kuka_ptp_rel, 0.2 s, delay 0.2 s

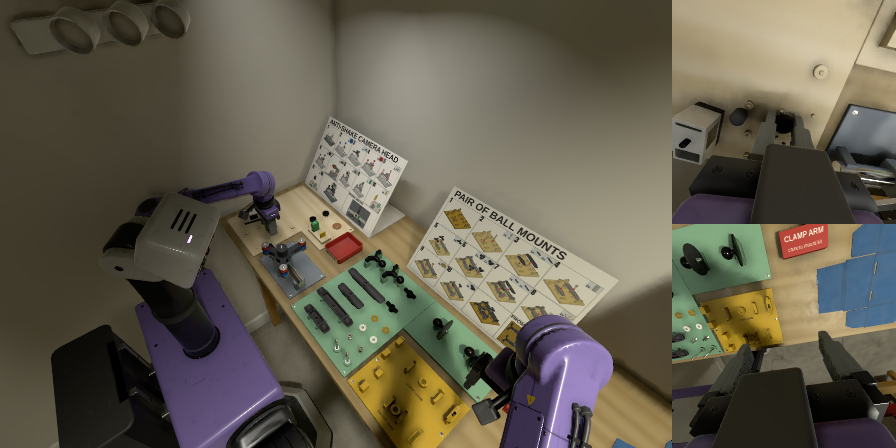R joints 169 68 41 98 56 150 142, 401 -409 228, 0 0 -100, 0 -100 0, 94. L joints 102 94 88 122 -43 -123 71, 382 408 14, 0 0 -100, 0 -100 0, 25. Torso joints 621. Base. Camera 102 -371 811, 42 57 -70, 79 -61 -2

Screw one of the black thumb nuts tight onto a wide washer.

R: PTP_REL {A1 0.12, A2 0.07, A3 -0.09, A4 0.03, A5 -0.07, A6 0.05, A7 -0.07}
L: PTP_REL {A1 1.76, A2 -0.69, A3 2.54, A4 0.41, A5 6.00, A6 -5.74, A7 5.53}
L: GRIP(19.9)
